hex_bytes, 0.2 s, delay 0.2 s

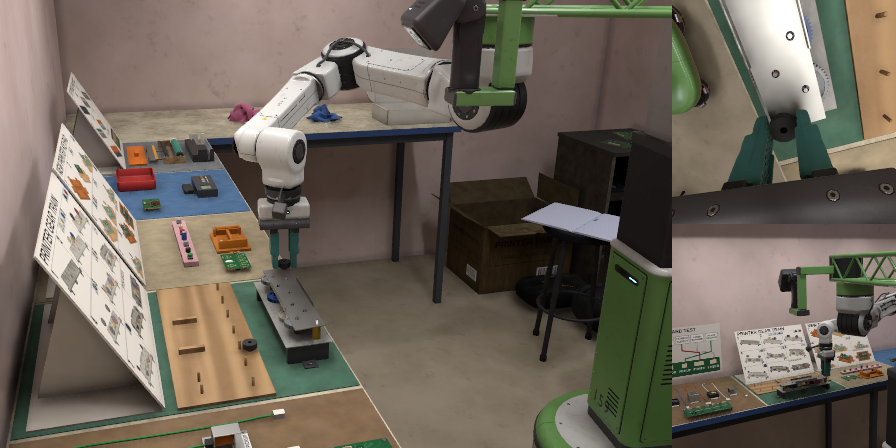R -92 543 1305, 0 100 0, -98 0 -17, 25. Base. Camera 626, 1 34 94, 100 -2 0

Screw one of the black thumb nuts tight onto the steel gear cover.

8057F28017FF801D6BFFF800800800
